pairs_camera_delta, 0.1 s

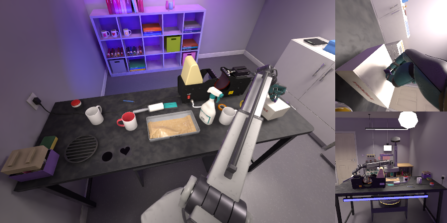R 694 -82 914, 20 92 34, 92 -30 27, 0, tips 15 40 122, 23 56 121, 5 55 122, -8 29 66, -17 31 57. Base. Camera 757, 0 -67 -75

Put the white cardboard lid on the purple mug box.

position x=-2 y=-31 z=-35 rotation rx=-0.1 ry=+0.0 rz=+0.0 thumb thumb_x=+2 thumb_y=+17 thumb_z=-8 index index_x=-2 index_y=-6 index_z=-3 middle middle_x=+0 middle_y=-7 middle_z=-3 ring ring_x=+0 ring_y=+0 ring_z=-3 little little_x=+0 little_y=+0 little_z=+1 | base forward=+0 left=+0 turn_left=+0.0
